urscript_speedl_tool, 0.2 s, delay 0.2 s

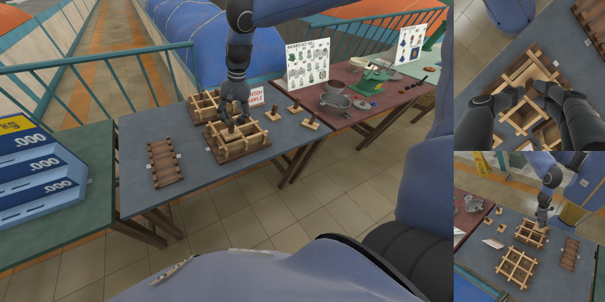R 24 413 513, -4 100 0, -94 -4 35, 13, tips 0 -18 175, 15 16 178, -15 17 177. Base. Camera 597, 0 77 64, 100 0 0

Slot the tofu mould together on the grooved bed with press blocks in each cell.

speedl(in_tool([-0.002, -0.001, 0.050, 0.00, 0.00, 0.00]), a=5)
rq_move(255)
set_thumb([0.000, 0.000, 0.000])
set_index([0.000, 0.000, 0.000])
set_middle([0.000, 0.000, 0.000])
set_base([0.000, 0.000, 0.00])
